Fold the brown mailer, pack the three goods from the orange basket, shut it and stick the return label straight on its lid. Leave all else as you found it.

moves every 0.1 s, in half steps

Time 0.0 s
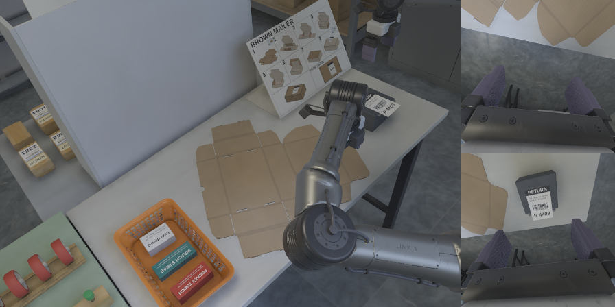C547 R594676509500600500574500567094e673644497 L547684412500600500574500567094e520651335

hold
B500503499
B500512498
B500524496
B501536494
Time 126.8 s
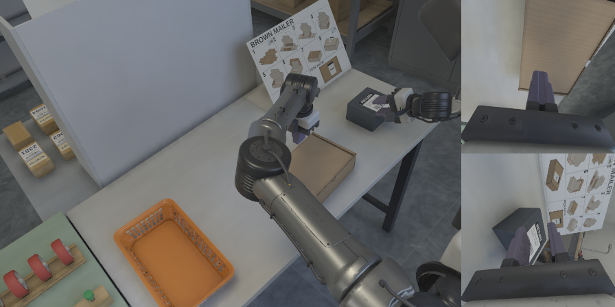C547 R593710485436545563470411534030e698679431 L526702447500600500573500431000e498644371

R532504504508502505500e520564448
R532504506509504507500e518558449
R530504506509504507500e515554451
R530504506509502507500e513548451
R534504504511502507500e512546449
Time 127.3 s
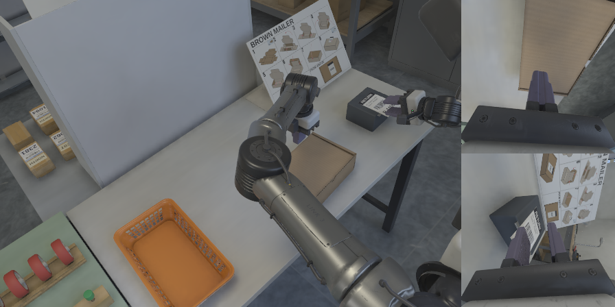C547 R601711486435536567476407527030e703693418 L526702447500600500573500431000e498643371

R559506506517504513500e518560420
R583512506523504516500e521570396
R566510503519504513500e514548421
R528504502
hold
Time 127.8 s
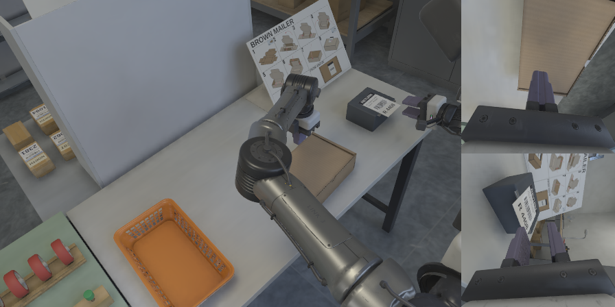C547 R615713487434521572485402515030e707705401 L526702446500600500573500431000e498643371

R496498504
hold
hold
hold
R500500498 L500500500
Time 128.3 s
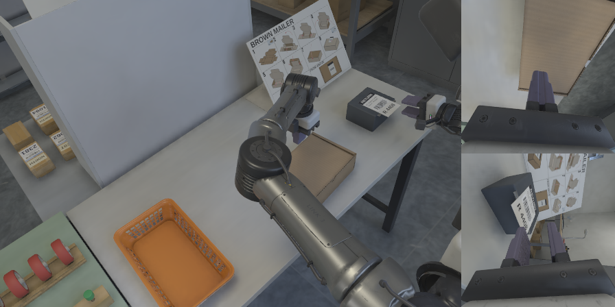C547 R614713487434521573486402515030e707705401 L526702447500600500573500431000e498644371

hold
hold
hold
hold
R493522509511498511500
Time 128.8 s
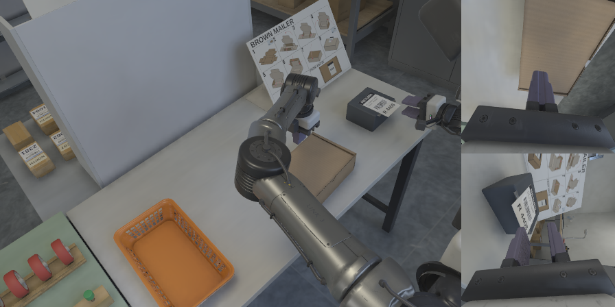C547 R614713487434520573486402514030e707705400 L526702447500600500573500431000e498644371

R487544517520496521500
R479552518522496521500
R475538522517498517500
R472522530511498509500
R472510532 L502500502
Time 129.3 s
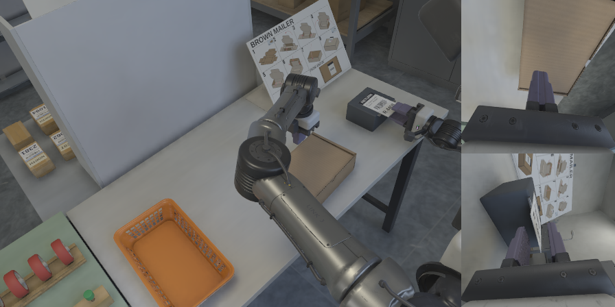C547 R608723494431500572500400500030e694718397 L526702446499600500573500431000e498644371

R483502521
R494500506
R500502498
R500500498500500500470
hold
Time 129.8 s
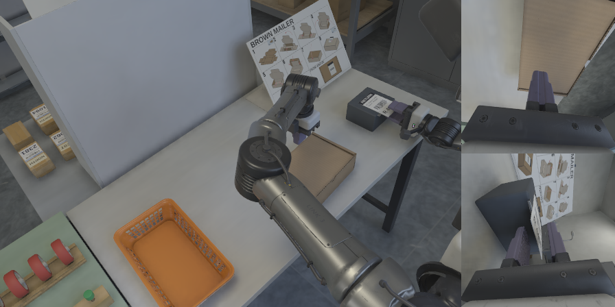C547 R607723495431500572500400500030e692719400 L526702446500600500573500431000e498644371

hold
hold
hold
hold
hold
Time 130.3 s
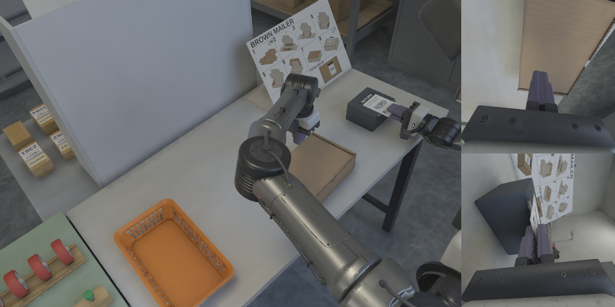C547 R607723495431500572500400500001e692719400 L526702446500600500573500431000e498644371

hold
R502494500
R504472498502500502500
R506448494504496506500
R505446492511492513500
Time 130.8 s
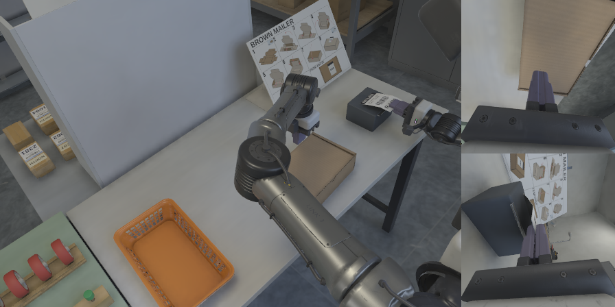C547 R607716494429496571503400497000e694717400 L526702446500600500573500431000e498644371

R506456494517490519500e517478513
R502462494520488521500e520470523
R504462496520490521500e520464529
R502478498513492513500e511478519
Re505492508
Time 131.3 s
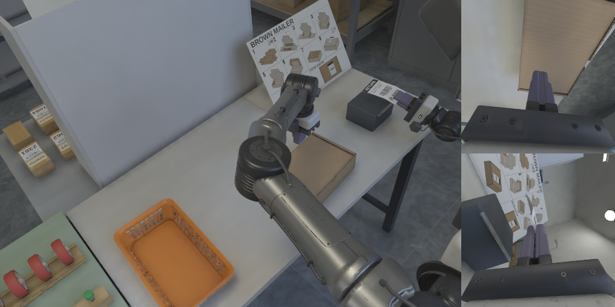C547 R608708493426476562519403484000e698711405 L526702447500600500573500431000e498643371

R498500498
hold
hold
hold
R500500502
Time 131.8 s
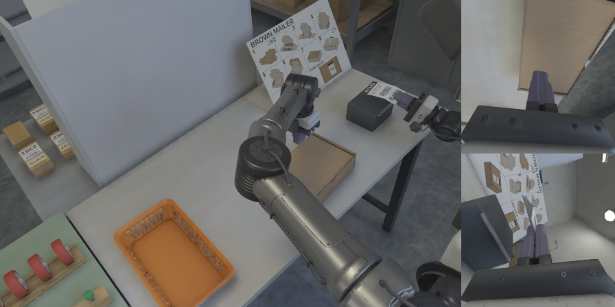C547 R608708493426476562519403484000e698711405 L526702447500600500573500431000e498644371

R500498504
R500498504
hold
hold
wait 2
Re507486510
